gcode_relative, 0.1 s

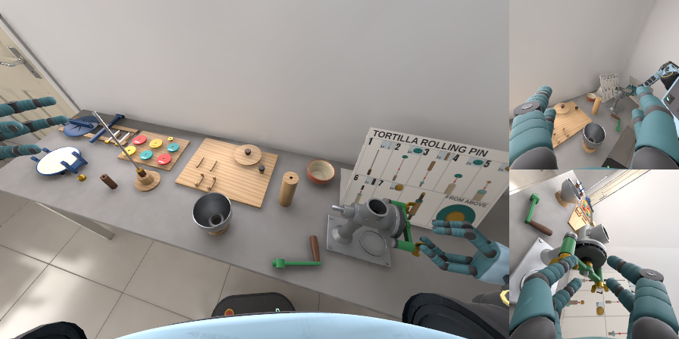R 246 -439 985, 68 71 -20, 45 -18 88, 39, tips 20 -30 131, 19 25 131, -19 25 131, -19 -26 131. L 410 347 1232, 34 -94 -7, -90 -34 26, 112, tips 19 66 131, 19 -66 131, -19 -66 131, -19 66 131. Base. Camera 124 -4 1442, 61 -4 -79, -7 -100 0

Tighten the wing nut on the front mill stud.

T1 G91 G1 X3.0 Y-1.6 Z-7.0 A-0.1 B-0.3 C-0.4 S32.9
T1 M100 (thumb) -0.5 1.8 -0.4
T2 G91 G1 X0.3 Y0.0 Z-0.1
